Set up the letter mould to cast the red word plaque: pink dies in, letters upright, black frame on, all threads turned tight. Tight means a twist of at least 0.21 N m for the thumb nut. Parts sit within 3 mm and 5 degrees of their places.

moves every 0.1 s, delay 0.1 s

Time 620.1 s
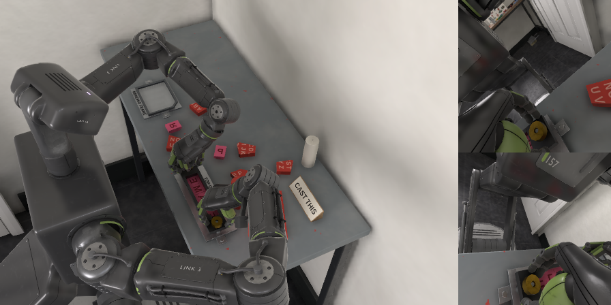C550 R494765412500600500404500530038t514520624i524573625m506573625r490540561l478539556e515698336 L473764459500600500595500532045t516483625i523423626m506423626r490460562l478461556e446706516

R498499500500479500500r500500502l500500502e504499520 Lm500501500l500500502
R498499500500457500500r499501502l501499502 Lt499500500r500500502
R499499501500446499500e507501548 Lr500500502
R499499502500445499500t500504500i500496500m500496500 Lr500500502l501500501
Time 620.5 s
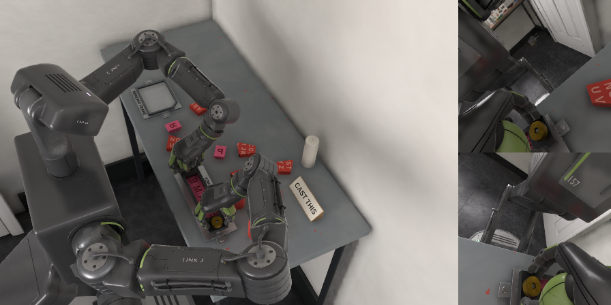C550 R493765412500600501401500488036t515521624i524572625m506573625r490540565l479539559e517699344 L473764459500600500595500532043t515482624i523424626m506424626r490460564l478461559e446706515

R499499501499444500500e500498546
R500499501499447500500t500502500i499500500m500499500 Le500496499
R500499501499465500500t501513497i499495499m500494498r500500499l500500499
R499499500t501505499i500498500m500498500r501500500l501500500
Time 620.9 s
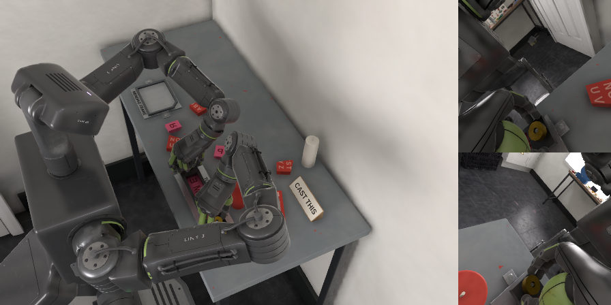C550 R494765412500600500439500421030t515525624i523570625m506570625r490540566l479539559e518698363 L473764460500600500595500532043t515482625i523424626m506424626r490460566l479460559e446705515

Rt501513497i500493499m500493498r500501498l500500498
Rt502518495i499491498m500492498r500500497l501500497
Rt503530488i498485495m500487494 L499499499
R499499499501502499500t504533486i498484495m499485494r500500497l501500497
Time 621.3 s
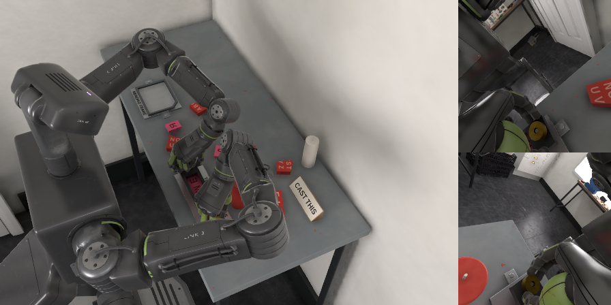C550 R494765412500600500442499418022t515529624i524567625m506566624r490540563l479539557e517698366 L473764460500600500595500532043t515482625i523424626m506424626r490460566l479460559e446704515

R499499498501514499500t505535484i498482494m499483493r500500497
R500499498500528500500i497482494l500500498
R499499498500535501500r500500497l500500498e502502476
R499499499500536500500t510535484l500501498
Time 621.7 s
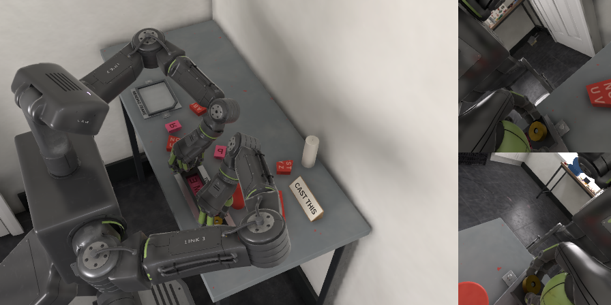C550 R494765412500600500422500437020t509530623i524565624m506566624r490540560l479539554e518699361 L473764460500600500595500532043t515482625i523424626m506424626r490460566l479460559e446704515

R499499499500524500500
Rt516534485m500483493r500501498l500501498
Rt517535484
hold
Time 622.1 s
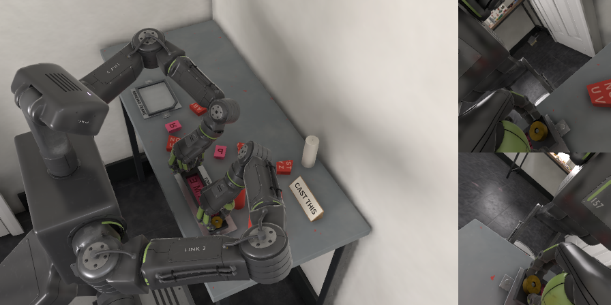C550 R494765412500600500408500461019t507530623i524564624m506566625r490541557l479540552e518699354 L473764459500600500595500532043t515482625i523424626m506424626r490460566l479460559e446704515

Rt517535484m499482492r499501499l500501499
hold
R499499500500507500500e499496495
R499499499500520500500t515536483r500502499
R499499499501524500500
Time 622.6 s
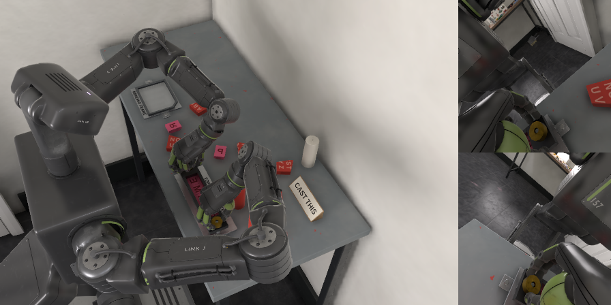C550 R494765412500600500407500464020t511530623i524564624m507566625r490541556l478541551e518699353 L473764459500600500595500532043t515482625i523424626m506424626r490460566l479460559e446704515

R499499500501514500500
R499499501500505500500t518536483
hold
Rt520536482m498480491
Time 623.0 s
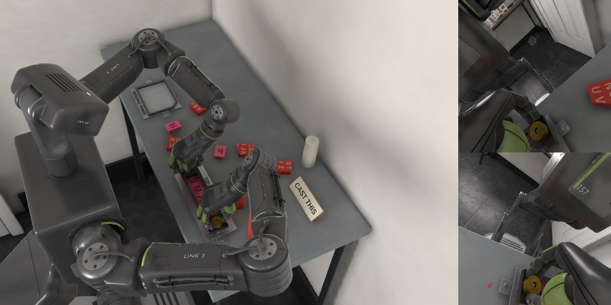C550 R494765411500600500401500484020t508530623i524563624m507567625r490543555l478541551e518699348 L473764459500600500595500532043t515482625i523424626m506424626r490460566l479460559e446704515

Rt512521493i498492498m499489496
Rt501502500i500499500m500499500
Rt500498500i500502500m501502500
Rt500496500i500504500m501504500
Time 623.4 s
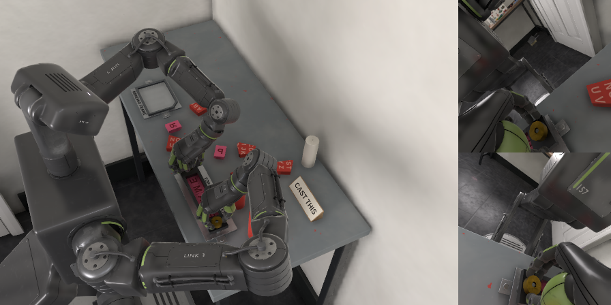C550 R494765412499600500401499484021t508529623i525563625m507568625r490543555l478541551e518699348 L473764459500600500595500532043t515482625i523424626m506424626r490460566l479460559e446704515

Rt502489500i500509500m500509500r500499502l500499501
Rt505487500i500513500m500510500r500498504l500499503
Rt505492501i499509501m499504500r500498507l501498506
Rt504498501i499503501r500500505
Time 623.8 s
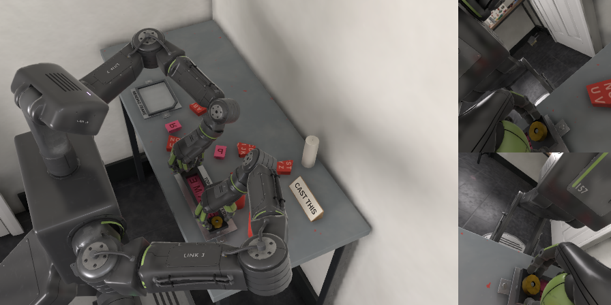C550 R494765412500600500401500485040t510520623i525573625m507576625r490542557l478541552e518699348 L473764460500600500595500532043t515482625i523424626m506424626r490460566l479460559e446704515

Rt503501501r500500503
R499498499i499499500r500500502l500500502
Rr500500502l500500502
Rr500500502
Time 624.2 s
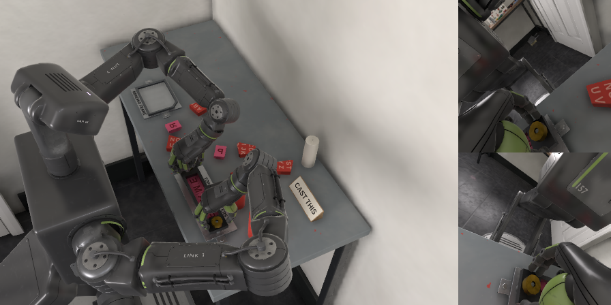C550 R494765412500600500401500485044t514517624i524576626m506576625r490541563l479539557e518699348 L473764459500600500595500532043t515482625i523424626m506424626r490460566l479460559e446704515

R499498500r500500502l500500502 L499497500
R499496500 L499496500
R499492500r500499501 L499492499
R499487500r500499501 L499487499
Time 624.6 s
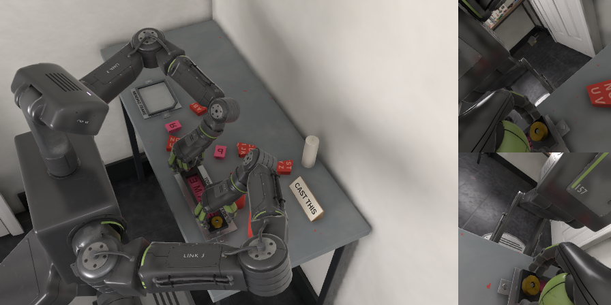C550 R494764412500600500401500485043t515518625i523576625m506576625r490541565l478539559e517698348 L473763459500600500595500532043t515482625i523424626m506424626r490460566l479460559e446704515

R499482500501500499500t500489500i500510500m500511500e497489498 L499485500500499498500t500511500i501490500m500490500
R499479499502501498500t500485500i500515500m500515500 L498489500501498494500t500515500i501486500m500485500
R498479498504502496500 L497492500501497490500
R497484498508504492500m500506500 L497492500500496487500
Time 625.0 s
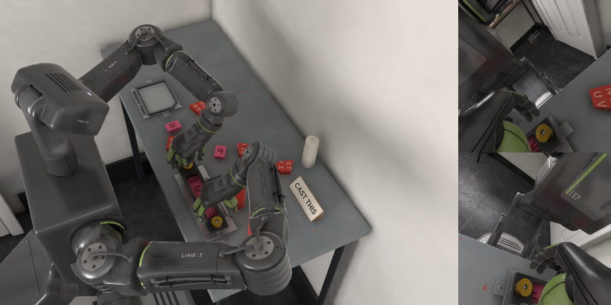C550 R494756412502600502401502486066t515507625i524587626m506588625r490540566l478539560e516694345 L473758459506600501594494534065t515493625i524413626m506413626r490460566l479460559e443701517

R497488498512506489500 L496490500500495485500
R497490497513507489500 L495489500500493485500
R497489496514508490500e489495468 L494489500499492485500
R497488495514509491500e487496466 L494489501498491486500
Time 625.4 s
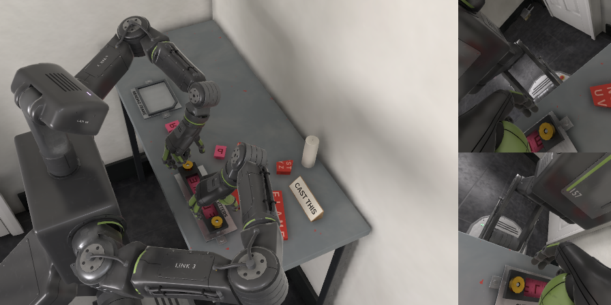C550 R493751412516597516402517495073t515503625i524591626m506591625r490540566l478539560e513692335 L472755460525597502588477541073t515497625i524410626m506409626r490460566l479460559e436698521

R497488494513511494500e486499466 L493487502497489487500
R497487493512514497500 L492486503495487489500
R497486491509516500500 L490485504494486493500
R496486488506516503500 L489485505494485498500e472498509
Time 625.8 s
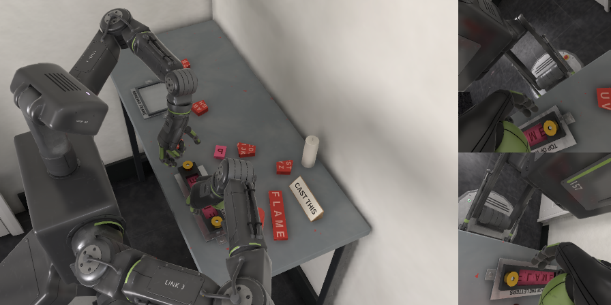C550 R493746410529591531405526516073t515502625i524591626m506591625r490540566l478539560e507691321 L470750461543590503574463556073t515497625i524410626m506409626r490460566l479460559e424696527

R496488487502516507500 L489486505494485502500e476498507
R497490486499516510500 L489486506494485504500e478500506
R497492486496515511500 L489487506494485506500
R497493487495513510500 L489488506495487506500
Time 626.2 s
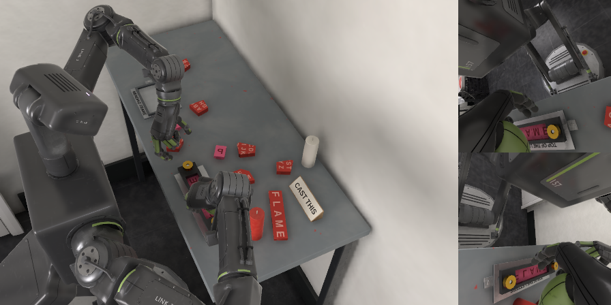C550 R491741403527593526411514543073t515502625i524591626m506591625r490540566l478539560e500694309 L465743463540591505558470576073t515497625i524410626m506409626r490460566l479460559e411696531

R498494489495510509500 L490489506496489506500
R498495490495508508500 L490490505497491505500
R499496493496505505500 L492492503498494503500
R499497497498502502500 L496495501499497501500
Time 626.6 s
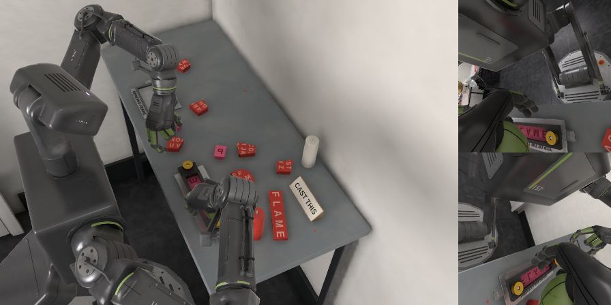C550 R490739399519597516416507554073t515502625i524591626m506591625r490540566l478539560e499695307 L461739465533594505548479585073t515497625i524410626m506409626r490460566l479460559e406697532

hold
hold
R500500500 L500500500
hold
L500500501
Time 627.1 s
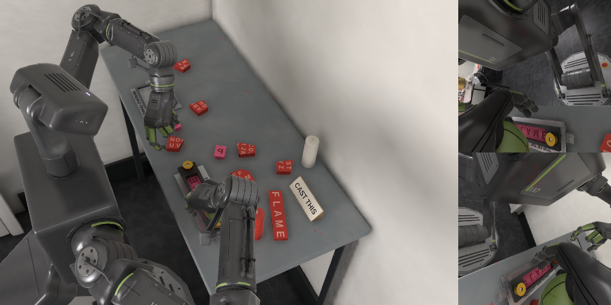C550 R490738398517597514417507555073t515502625i524591626m506591625r490540566l478539560e499695307 L460738466532595505546480587073t515497625i524410626m506409626r490460566l479460559e405697532

R499500500 L500500501
hold
hold
hold
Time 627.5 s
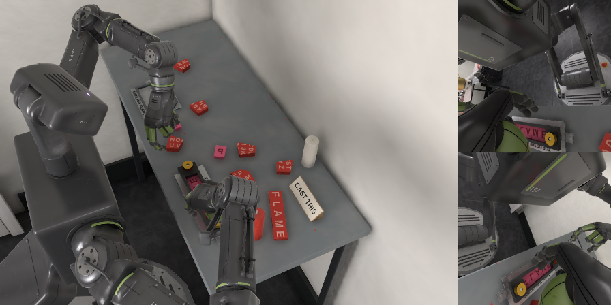C550 R490739398517597514417507555073t515502625i524591626m506591625r490540566l478539560e499695307 L460738466532595505546480587073t515497625i524410626m506409626r490460566l479460559e405697532

hold
hold
hold
hold
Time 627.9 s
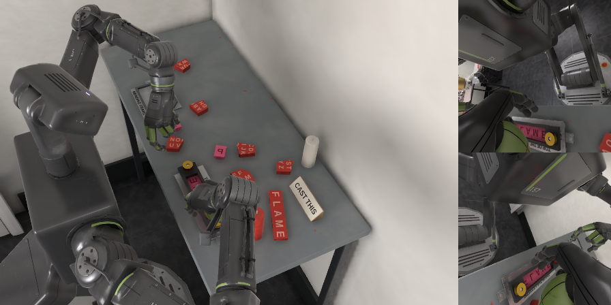C550 R490739398517597514417507555073t515502625i524591626m506591625r490540566l478539560e499695307 L460738466532595505546480587073t515497625i524410626m506409626r490460566l479460559e405697532

hold
hold
hold
hold
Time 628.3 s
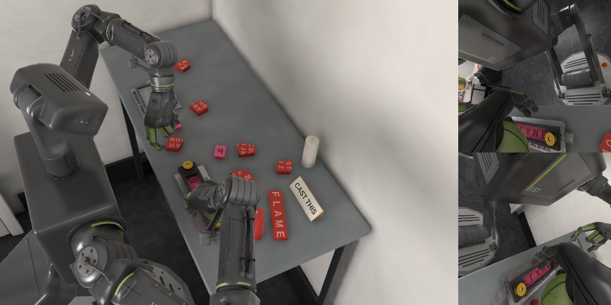C550 R490739398517597514417507555073t515502625i524591626m506591625r490540566l478539560e499695307 L460738466532595505546480587073t515497625i524410626m506409626r490460566l479460559e405697532

done
